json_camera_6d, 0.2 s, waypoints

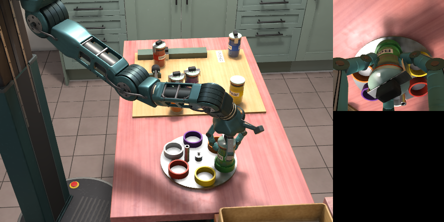R 186 121 1274, 2 79 62, -86 33 -39, 45, tips 0 -31 151, 27 16 151, -27 16 151. Base. Camera 962, -2 -79 -61
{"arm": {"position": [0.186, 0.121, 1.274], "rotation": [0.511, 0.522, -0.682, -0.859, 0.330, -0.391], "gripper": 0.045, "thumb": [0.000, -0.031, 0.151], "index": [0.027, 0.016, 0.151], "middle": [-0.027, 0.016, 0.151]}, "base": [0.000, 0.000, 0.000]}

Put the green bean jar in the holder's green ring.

{"arm": {"position": [0.185, 0.122, 1.275], "rotation": [0.509, 0.520, -0.686, -0.860, 0.325, -0.393], "gripper": 0.048, "thumb": [0.000, -0.032, 0.151], "index": [0.028, 0.016, 0.151], "middle": [-0.028, 0.016, 0.151]}, "base": [0.000, 0.000, 0.000]}
